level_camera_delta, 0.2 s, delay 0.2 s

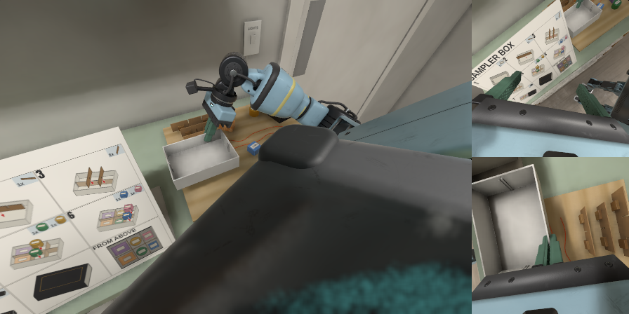R -88 375 410, -40 90 -18, -44 -1 90, 2. L -283 142 -27, -2 80 61, 90 28 -34, 110. Base. Head -49 49. Camera 1374, 0 76 66, 100 0 0

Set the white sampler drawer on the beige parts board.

R526521491499500500498 L500500500500500500500 B500500500
